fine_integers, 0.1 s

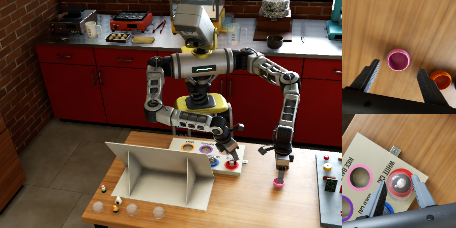R 440 67 921, -16 34 -93, 91 42 0, 45. L 579 238 908, 0 0 -100, -97 26 0, 68. Base. Camera 1750 -257 2034, -83 4 -55, 9 99 -7
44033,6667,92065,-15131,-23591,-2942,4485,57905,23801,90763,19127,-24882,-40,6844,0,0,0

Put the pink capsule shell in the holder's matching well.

44143,6579,90666,-15124,-23600,-2934,3589,58015,23712,89063,19125,-24882,-41,6844,2,3,2
